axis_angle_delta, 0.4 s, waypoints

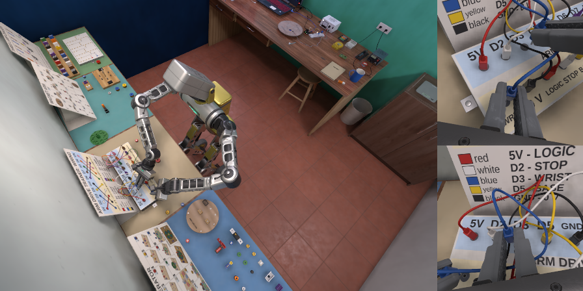R 592 111 107, 73 17 -66, 23 -97 0, 11. L 552 192 90, 50 -49 -72, -69 -72 0, 11. Base. Camera 529 603 1245, -35 -31 -88, -76 65 8

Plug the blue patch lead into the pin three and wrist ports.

right position: 1.3 -0.6 -1.6; rotation: 0.08 0.75 0.66 0.6; gripper: 0.0
left position: 0.0 0.0 0.0; rotation: -0.40 -0.29 -0.87 0.2; gripper: 0.0
base: 0.0 0.0 0.0
